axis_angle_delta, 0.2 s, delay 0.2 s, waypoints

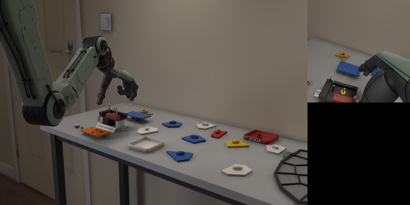R 622 236 129, 5 27 -96, 98 -17 0, 115, tips 20 -12 147, 30 124 149, 8 124 150, -13 48 79. Camera -401 -961 499, 70 68 -24, 69 -72 -1

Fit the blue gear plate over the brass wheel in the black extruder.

position: 0.3 0.0 0.2; rotation: -0.86 0.03 -0.51 0.2; thumb: 0.0 0.3 0.1; index: 0.0 0.0 0.0; middle: 0.0 0.0 0.0; ring: 0.0 0.0 0.0
